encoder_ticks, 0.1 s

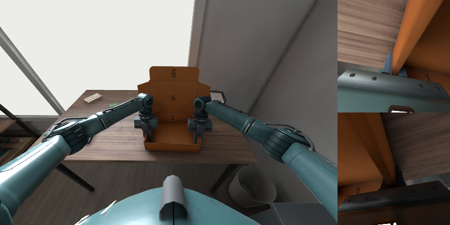R joints 61 22 -71 68 75 -100 44, 475 -136 23, -32 0 -95, -1 -100 0, 10. L joints 62 18 -71 64 75 -101 43, 480 123 27, -34 1 -94, -1 -100 -1, 10. Torso joints 312. Base. Camera 112 2 547, 74 2 -67, 3 -100 0
2740,2295,1238,2822,2905,912,2546,10,2749,2257,1242,2779,2899,895,2532,10,312,0,0,2048

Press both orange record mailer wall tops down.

2744,2257,1234,2732,2928,883,2500,8,2755,2215,1238,2679,2919,868,2487,8,312,0,0,2048
